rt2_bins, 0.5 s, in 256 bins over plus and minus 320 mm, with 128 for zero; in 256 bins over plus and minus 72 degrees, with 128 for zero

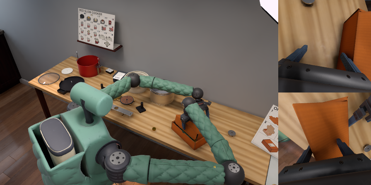R 701 -139 116, 14 -1 -99, 99 -4 14, 78. L 875 -121 42, -10 -50 -86, -100 4 9, 110. Base. Camera -215 -872 1289, 45 65 -62, 81 -58 -2

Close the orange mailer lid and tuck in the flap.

0 123 128 123 129 140 128 3 128 128 128 128 128 128 0 128 128 128
